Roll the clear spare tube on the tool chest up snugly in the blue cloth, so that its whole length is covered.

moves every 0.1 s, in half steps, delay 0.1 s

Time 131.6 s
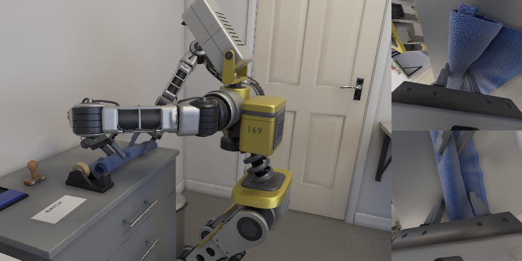C516 R441601521449583479418459540060e503503569 L430601498557580519421547539031e433544424

R496496500511500524500e493552550 L500496500490500478500
R497494499512500525494 L502496499486500476500
R498494501515500531500 L502494499484500470500
R498492501515500531468 L502492499486500471500
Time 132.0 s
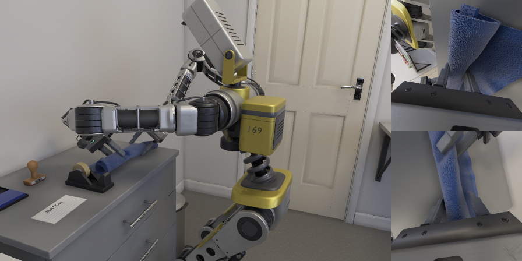C516 R440600521434574486427441535054e502513578 L430600498571570512431564533032e432546432

R497494499507500519500 L500496500492500484500
hold
R498500501500500500500
R498502501497500495493 L502502499504500505525
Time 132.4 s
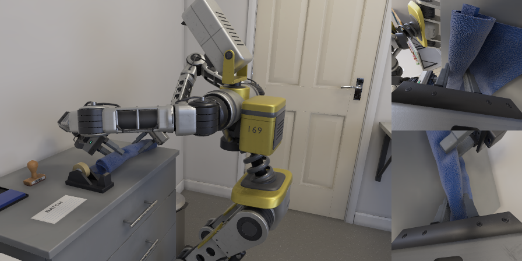C516 R440599521426566489434432532032e500517580 L430599498578562509438573529032e431549438

R500504500491500482504 L500502500510500517500
R500504500487500473500e509486500 L498504501514500529528e505476460
R502504499486500471500e510464484 L497504499514500529500
R502506499487500473500e508452465 L497510499512500525500
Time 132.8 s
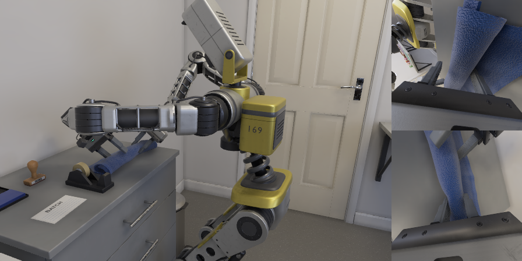C516 R440600521436575485425444536032e501515580 L430599498568572514428561535067e431546433

R502504499488500475500 L498508501511500524500
R502504499489500476500 L500506500511500524500
R500504500489500476500e502482481 L498506501512500525500
R499502498485502474500e498522523 L498506501514500529503
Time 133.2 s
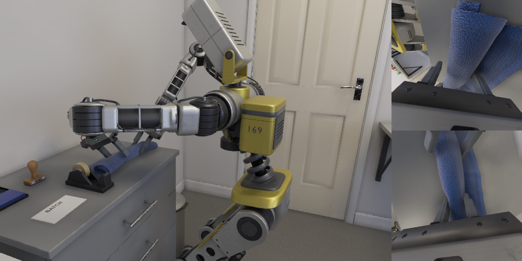C516 R440601521451584478417462540032e503506573 L430601498553582521419543539068e433544425

R501504497482502467500 L498504501515500533503
R504506500481500460500 L498504501518500538500
R506506499480498458500 L498504501521500539500
R504504498476498454500 L497502499524500546497
